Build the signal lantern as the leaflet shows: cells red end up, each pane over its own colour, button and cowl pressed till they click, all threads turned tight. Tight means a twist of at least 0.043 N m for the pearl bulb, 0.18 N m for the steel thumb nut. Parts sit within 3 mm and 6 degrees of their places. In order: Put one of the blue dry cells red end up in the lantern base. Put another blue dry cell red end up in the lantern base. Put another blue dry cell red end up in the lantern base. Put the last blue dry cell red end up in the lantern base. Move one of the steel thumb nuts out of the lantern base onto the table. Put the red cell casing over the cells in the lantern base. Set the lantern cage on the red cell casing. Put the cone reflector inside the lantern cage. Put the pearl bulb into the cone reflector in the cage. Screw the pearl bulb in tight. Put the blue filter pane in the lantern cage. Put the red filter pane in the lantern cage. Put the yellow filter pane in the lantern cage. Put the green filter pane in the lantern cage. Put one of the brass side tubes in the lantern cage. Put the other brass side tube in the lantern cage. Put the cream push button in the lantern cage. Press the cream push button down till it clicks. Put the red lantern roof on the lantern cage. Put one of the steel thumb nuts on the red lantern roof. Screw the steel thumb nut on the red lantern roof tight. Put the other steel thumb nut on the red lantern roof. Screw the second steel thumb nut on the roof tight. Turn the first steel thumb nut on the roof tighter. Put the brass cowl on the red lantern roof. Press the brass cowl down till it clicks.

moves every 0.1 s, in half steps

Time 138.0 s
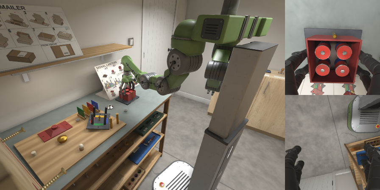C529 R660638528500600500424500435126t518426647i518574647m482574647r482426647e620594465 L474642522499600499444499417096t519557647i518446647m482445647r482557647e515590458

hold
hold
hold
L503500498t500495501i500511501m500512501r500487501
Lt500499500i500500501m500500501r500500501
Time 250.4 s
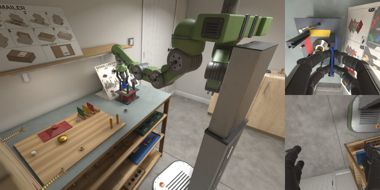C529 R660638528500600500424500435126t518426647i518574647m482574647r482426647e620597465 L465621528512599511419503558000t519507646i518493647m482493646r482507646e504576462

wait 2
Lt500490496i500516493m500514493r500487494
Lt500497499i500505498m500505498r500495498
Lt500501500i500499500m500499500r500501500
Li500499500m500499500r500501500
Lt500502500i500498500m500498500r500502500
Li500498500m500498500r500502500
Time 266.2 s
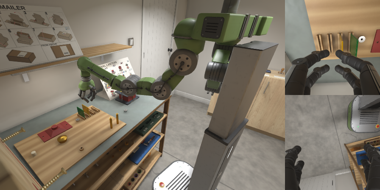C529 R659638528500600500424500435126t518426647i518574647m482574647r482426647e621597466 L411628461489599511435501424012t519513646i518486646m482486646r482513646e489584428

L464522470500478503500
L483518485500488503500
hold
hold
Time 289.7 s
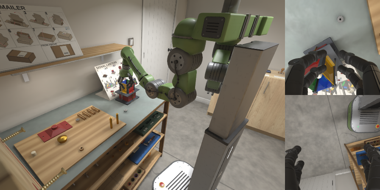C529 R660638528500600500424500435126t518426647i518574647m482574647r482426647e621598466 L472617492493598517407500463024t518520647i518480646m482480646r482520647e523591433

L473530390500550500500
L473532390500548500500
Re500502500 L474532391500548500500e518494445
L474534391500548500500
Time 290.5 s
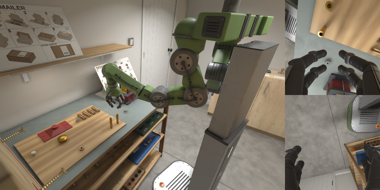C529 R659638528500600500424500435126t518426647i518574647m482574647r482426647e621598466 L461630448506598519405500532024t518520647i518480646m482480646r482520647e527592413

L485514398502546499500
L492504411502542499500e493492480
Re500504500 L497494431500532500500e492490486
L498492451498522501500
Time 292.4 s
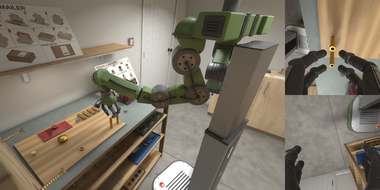C529 R659638528500600500424500435126t518426647i518574647m482574647r482426647e621599466 L459633429512598517418500558024t518520647i518480646m482480646r482520647e526589408

L500534497
L502528499
L502516499
hold
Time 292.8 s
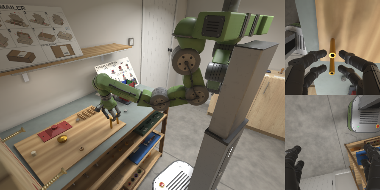C529 R659638528500600500424500435126t518426647i518574647m482574647r482426647e621599466 L459638429512598517419500558024t518520647i518480646m482480646r482520647e526593408

L502500499
hold
Lt500497500i500502500m500502500r500497500
Lt500495500i500504500m500505500r500495500
Lt500495500
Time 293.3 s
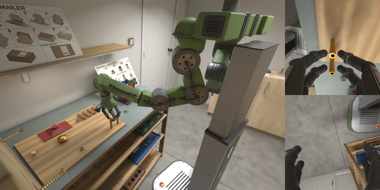C529 R659638528500600500424500435126t518426647i518574647m482574647r482426647e621599466 L459638429512598517418500558019t518517647i518482646m482482646r482517647e526593408

Lt500495500i500504500m500505500r500495500
Lt500495500i500504500m500505500r500495500
Lt500495500i500504500m500505500r500495500
Lt500495500i500504500m500505500r500495500
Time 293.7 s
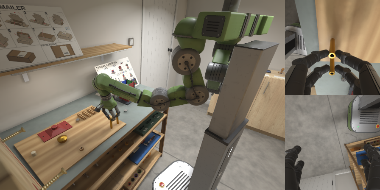C529 R659638528500600500424500435126t518426647i518574647m482574647r482426647e621599466 L459638429512598517418500558011t518512647i518485647m482488647r482512647e526593408

Lt500501500i500499500m500505500r500495500
Lt500501500m500505500r500495500
Lm500505500r500495500
Lt500498500i500501500m500503500r500498500
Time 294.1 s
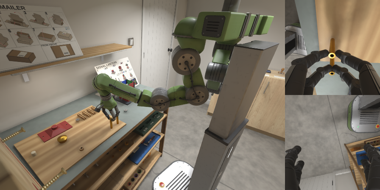C529 R659638528500600500424500435126t518426647i518574647m482574647r482426647e621599466 L459638429512598517418500558012t518513647i518484647m482493647r482507647e526593408

Lt500494498i500508498m500506497r500494497
Lt500489496i500514495m500512494r500488494
Lt500487494i500518492m500516491r500484491
Li500517493m500515492r500485492
hold
Li500517493r500485493
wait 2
L502484499
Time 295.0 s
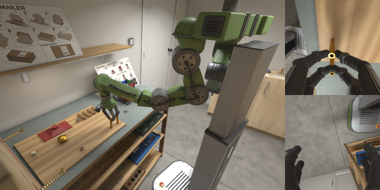C529 R659638528500600500424500435126t518426647i518574647m482574647r482426647e621599466 L459638429512598517418500558008t518510646i518486646m482495645r482505646e526593408

L501472502
L499468516
L497470535
L492474565
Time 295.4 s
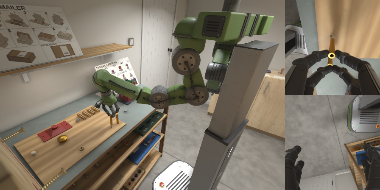C529 R659638528500600500424500435126t518426647i518574647m482574647r482426647e621599466 L459632432512598517418500558008t518510646i518486646m482495645r482505646e525590409

L488480590
L489480604
L491472606
L497464604
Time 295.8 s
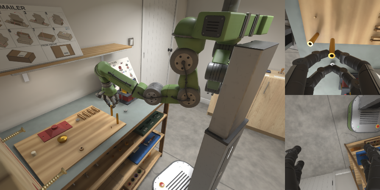C529 R659638528500600500424500435126t518426647i518574647m482574647r482426647e621599466 L457628452512598516419501558008t518510646i518486646m482495645r482505646e518589416

L501458603500500503500
L505454602
L506452599500502503500
L506452599
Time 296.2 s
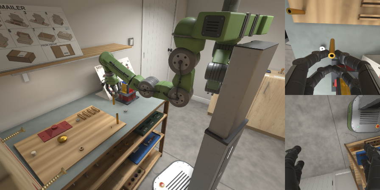C529 R659638528500600500424500435126t518426647i518574647m482574647r482426647e621599466 L457619474511598515419500559008t518510646i518486646m482495645r482505646e512584426

L506450599
L507450598498500501500
L509450597
L512450597500502503500
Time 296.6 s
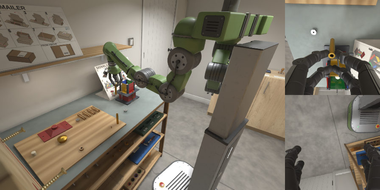C529 R659638528500600500424500435126t518426647i518574647m482574647r482426647e621599466 L458610494511598513419501559008t518510646i518486646m482495645r482505646e507576439

L516450596
L523450596
L532452594
L546458589503498500500
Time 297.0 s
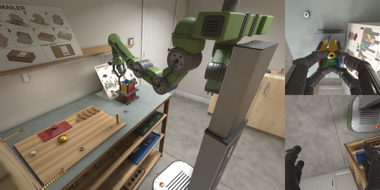C529 R659638528500600500424500435126t518426647i518574647m482574647r482426647e621599466 L463600514511599513420501560008t518510646i518486646m482495645r482505646e504567453

L559462583
L567468580504496499500
L569470576
L565476568506496498500
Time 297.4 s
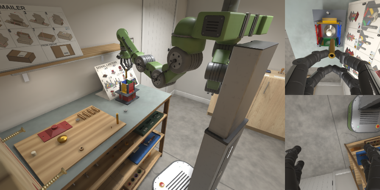C529 R660638528500600500424500435126t518426647i518574647m482574647r482426647e621599466 L476593532511598515419500558008t518510646i518486646m482495645r482505646e508563464

L557480557
L538498536
L519512515502500499500
L507514502
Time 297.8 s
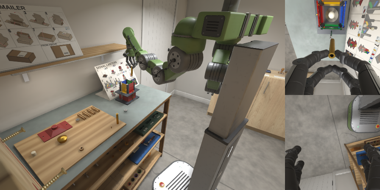C529 R660638529500600500424500435126t518426647i518574647m482574647r482426647e621599466 L485593541512598516418500557008t518510646i518486646m482495645r482505646e511563469

hold
hold
hold
hold
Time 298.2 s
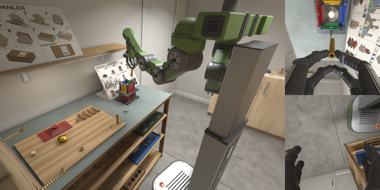C529 R660638528500600500424500435126t518426647i518574647m482574647r482426647e621599466 L484593541512598517418500557008t518510646i518486646m482495645r482505646e511564469

hold
L501498494
hold
hold
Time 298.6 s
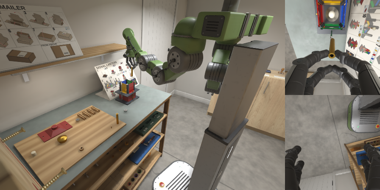C529 R660638528500600500424500435126t518426647i518574647m482574647r482426647e621599466 L485593541512598517418500557008t518510646i518486646m482495645r482505646e511564469

hold
hold
L502500493
L503502490502500499500
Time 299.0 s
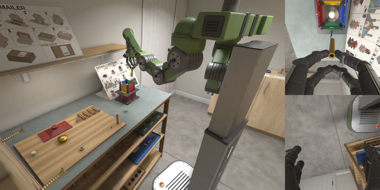C529 R660638528500600500424500435126t518426647i518574647m482574647r482426647e621599466 L485594541512598517418500557008t518510646i518486646m482495645r482505646e512564469

L501506489
L501508492e499500496
Re500500500 L501508494499500498500e502494496
L502508496e500496497
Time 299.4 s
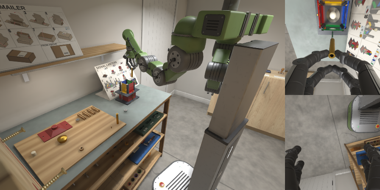C529 R660638528500600500424500435126t518426647i518574647m482574647r482426647e621598466 L485595540513598517418501557008t518510646i518486646m482495645r482505646e512565467

Re500504500 L502512496e500502497
L502508499e502502499
Re501502502 L500504497e502502499
L500500497
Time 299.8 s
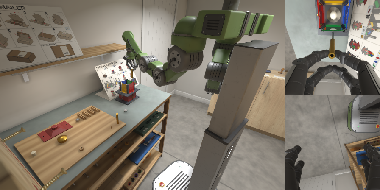C529 R660638528500600500424500435126t518426647i518574647m482574647r482426647e621599466 L485597540513598517418501557008t518510646i518486646m482495645r482505646e512566467

hold
hold
L500520497
L500542497
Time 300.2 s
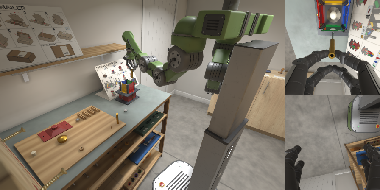C529 R660638528500600500424500435126t518426647i518574647m482574647r482426647e621599466 L485599540513598517418501557008t518510646i518486646m482495645r482505646e512566467

L502558496
L500556497
L500558497
L500558497
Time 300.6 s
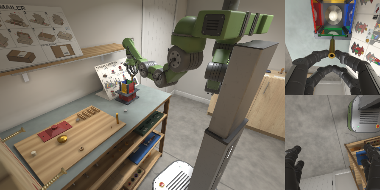C529 R660638528500600500424500435126t518426647i518574647m482574647r482426647e621599466 L485611540513598516418501557008t518510646i518486646m482495645r482505646e513574466

L501550494
L501540494
L499522496
hold
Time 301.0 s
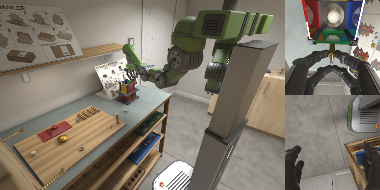C529 R660638528500600500424500435126t518426647i518574647m482574647r482426647e621599466 L485620540513598516418501557008t518510647i518487646m482495645r482505646e514580464

hold
hold
Lt500494498i500509497m500508497r500492497
L500496497t500499500i500501500m500501500r500499500
Lt500501500i500499500m500499500r500501500
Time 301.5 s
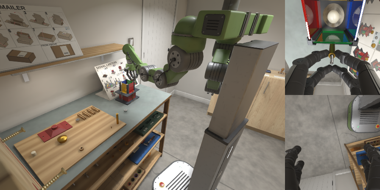C529 R660638528500600500424500435126t518426647i518574647m482574647r482426647e621599466 L485619540513598517418501557010t518511647i518485647m482494646r482506646e513580464

Lt500501500i500498500m500498500r500501500
Lt500502499i500498499m500498499r500502499
L500494497t500503499i500498499m500498499r500503499
L500482497t500508500i500492500m500489500r500512500
L501468494501498502500t500507500i500493500m500489501
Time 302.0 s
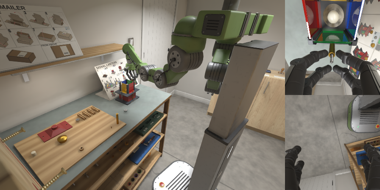C529 R660638528500600500424500435126t518426647i518574647m482574647r482426647e621599466 L485618540513598517418501557018t518515646i518482646m482490645r482510646e513579465

L500462487503492500500i500496500m500490501r500510501
L500464474502482499500i500501500
L502474453503464498500
L504486436505450496500
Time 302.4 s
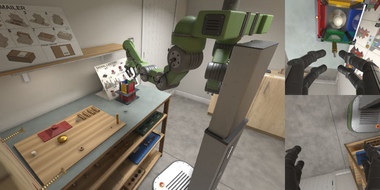C529 R660638528500600500424500435126t518426647i518574647m482574647r482426647e621599466 L485611535511597520411500545025t518520646i518479646m482480646r482520646e514580461

L506500422505438496500
L508504415506432498500e532556430
L511512413506430498500
L511516413504428499500
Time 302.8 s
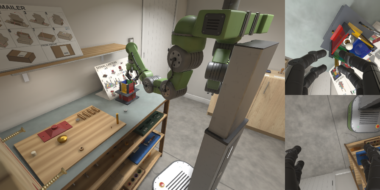C529 R660638528500600500424500435126t518426647i518574647m482574647r482426647e621599466 L486612519501596528400500501025t518520646i518480646m482480646r482520646e521592446

L512520415504428499500
L512520415506428501500
L511524413504428502500
L510524411502428503500
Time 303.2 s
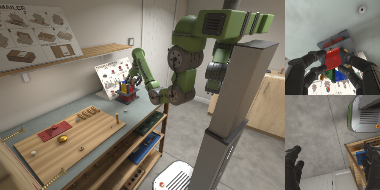C529 R660638528500600500424500435126t518426647i518574647m482574647r482426647e621599466 L488616502485594529412501452025t518520646i518480646m482480646r482520646e530604432

L509524410502430503500
L506524407504428505500
L504526404504428505500
L502526405502430506500
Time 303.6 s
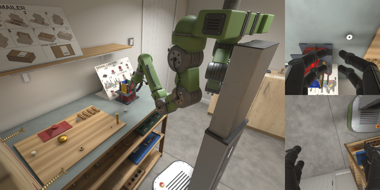C529 R660638528500600500424500435126t518426647i518574647m482574647r482426647e621599466 L489620483469593521446501416025t518520646i518480646m482480646r482520646e539611419

L500526412499434506500
L500524424499442506500
L500518442501456504500
L501512459500470503500
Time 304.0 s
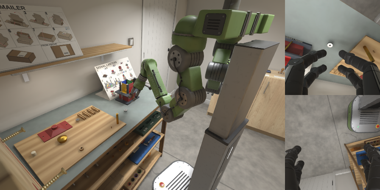C529 R660638528500600500424500435126t518426647i518574647m482574647r482426647e621599466 L488625467460591508483502401025t518520646i518480646m482480646r482520646e545614410

L500506477498484501500
hold
hold
hold
hold
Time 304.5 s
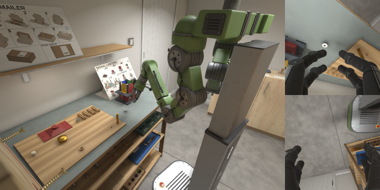C529 R660638528500600500424500435126t518426647i518574647m482574647r482426647e621599466 L488625465459591505490501400025t518520646i518480646m482480646r482520646e545614409

L500500497
L499502498
hold
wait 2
B502504500
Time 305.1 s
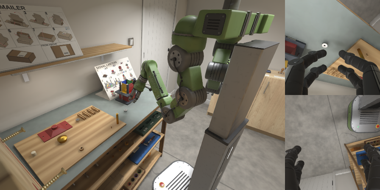C529 R660638528500600500424500435126t518426647i518574647m482574647r482426647e621599466 L488626465459591505490501400025t518520646i518480646m482480646r482520646e545615409

B508514500
B517528500
B523540500
B526546500
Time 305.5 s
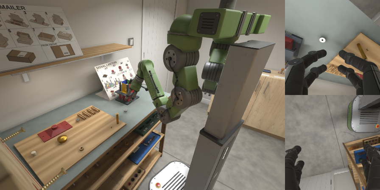C529 R650638526499600500424499435126t518426647i518574647m482574647r482426647e610599464 L479625463458591505490501400025t518520646i518480646m482480646r482520646e534615407

B525544500
B520534500
B511518500
hold
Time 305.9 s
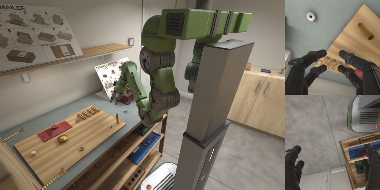C529 R629637522501600500424501435126t518426647i518574647m482574647r482426647e593599461 L458627459460592505490501400025t518520646i518480646m482480646r482520647e518614404

hold
hold
hold
hold
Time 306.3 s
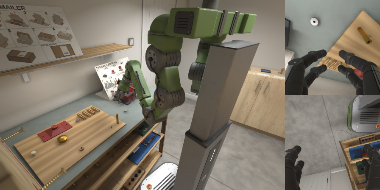C529 R635639524500600500424499435126t518426647i518574647m482574647r482426647e594599461 L463625460459591505490500400025t518520646i518480646m482480646r482520646e519614404

hold
hold
hold
hold
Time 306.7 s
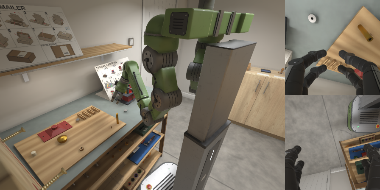C529 R632638523501600500424500435126t518426647i518574647m482574647r482426647e594599461 L460626460460591505490501400025t518520646i518480646m482480646r482520646e518615404

hold
L502500486501488502500
L500502470500474503500
L497504454500458503500
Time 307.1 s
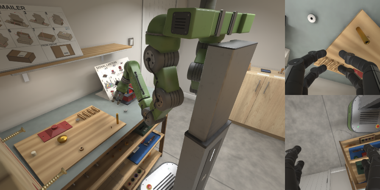C529 R633638523500600500424500435126t518426647i518574647m482574647r482426647e594599461 L461626457458591501499501400025t518520646i518480646m482480646r482520646e519614403

L500504444498448504500
L502506438498442504500
L506504435499442506500
L506504435496450505500
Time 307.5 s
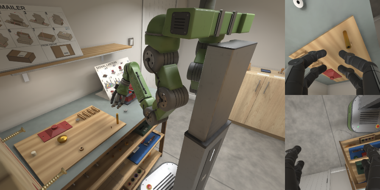C529 R633638523500600500424500435126t518426647i518574647m482574647r482426647e594599461 L461627445458590484537501407025t518520646i518480646m482480646r482520646e522610398

L506504440496458505500
L504510456497472502500
L500516474498484501500
L500512490
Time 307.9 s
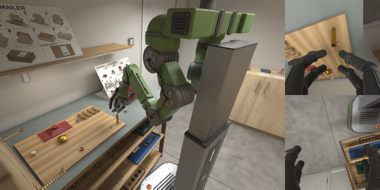C529 R633638523500600500424500435126t518426647i518574647m482574647r482426647e594599461 L462629435461588474556500417025t518520646i518480646m482480646r482520646e525606394

hold
L500500500
hold
L500502497
L500516497
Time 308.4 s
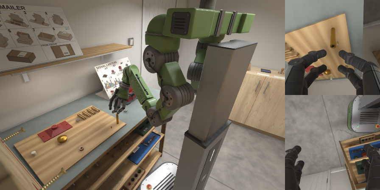C529 R633638523500600500424500435126t518426647i518574647m482574647r482426647e594599461 L462630435461588473556500417025t518520646i518480646m482480646r482520646e525607393

L499530498e505514494
L500534500e505510491
L500530500
L502518499
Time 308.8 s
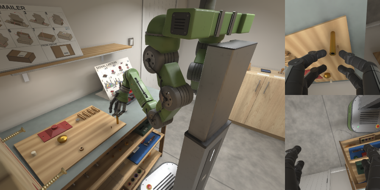C529 R633638523500600500424500435126t518426647i518574647m482574647r482426647e594599461 L462636435461588473557500418025t518520646i518480646m482480646r482520646e526610392

hold
hold
hold
Lt500495500i500504500m500505500r500495500
hold
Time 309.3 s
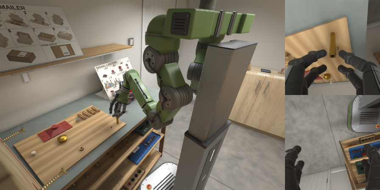C529 R633638523500600500424500435126t518426647i518574647m482574647r482426647e594599461 L462637435461588473556500417023t518519646i518480646m482480646r482520647e526610392

L500500500t500495500i500505500r500495500
Lt500495500i500505500m500505500r500495500
Lt500495500i500505500m500505500r500495500
Lt500495500i500505500m500505500r500495500
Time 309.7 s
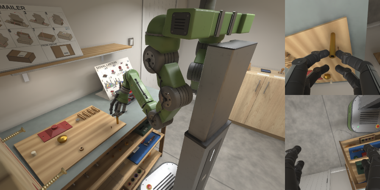C529 R633638523500600500424500435126t518426647i518574647m482574647r482426647e594599461 L462637435461588473556500417011t518513647i518486647m482487647r482513647e526610392

Lt501500500i500501500m500505500r500495500
Lt500501500i500500499m500505500r500495500
Li500500499m500505500r500495500
Lm500505500r500495500
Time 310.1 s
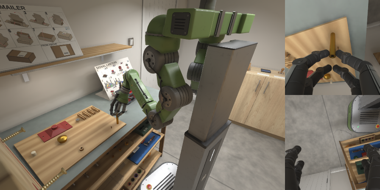C529 R633638523500600500424500435126t518426647i518574647m482574647r482426647e594599461 L462637435461588473556500417012t518514647i518486646m482492647r482508647e526610392

Lt500495498i500505498m500504498r500496498
Lt500491497i500512496m500509495r500491495
Lt500487494i500517493m500515491r500485491
Lt500489495i500517493
